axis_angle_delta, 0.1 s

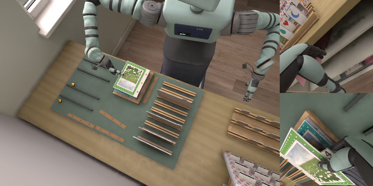R 395 -337 857, 19 98 -11, -6 -10 -99, 0, tips 13 32 105, 18 45 106, 4 46 105. L 287 383 721, -1 0 -100, -100 0 1, 81, tips 13 10 103, 18 -89 104, 3 -90 105. Base. Camera 839 -5 1832, -34 -19 -92, -26 96 -10

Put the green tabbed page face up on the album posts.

right position: 0.0 0.0 -0.1; gripper: 0.0; thumb: 0.2 1.3 -0.5; index: -0.1 -0.9 -0.3; middle: 0.0 -0.4 -0.2
